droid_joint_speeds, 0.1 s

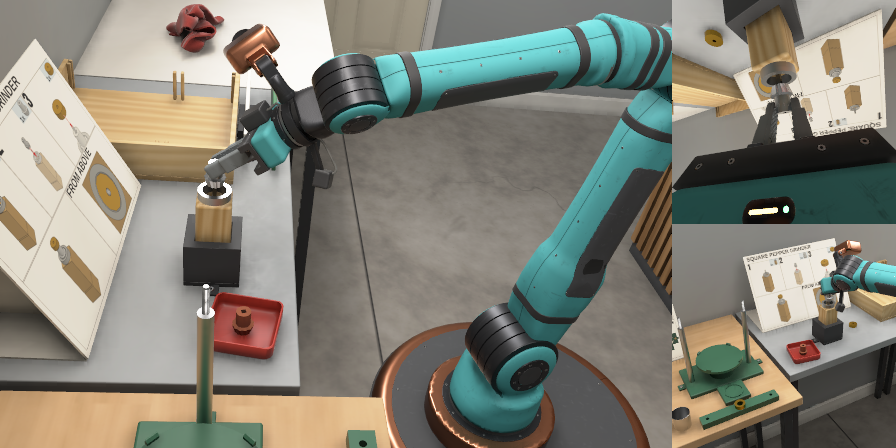R joints -10 -19 116 -34 41 47, 620 15 194, 73 -25 -64, 33 95 0, 20. Camera 643 882 724, -19 -79 -58, -98 15 12

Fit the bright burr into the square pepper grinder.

[0.00, 0.00, 0.12, -0.08, -0.10, 0.11, 1.00]
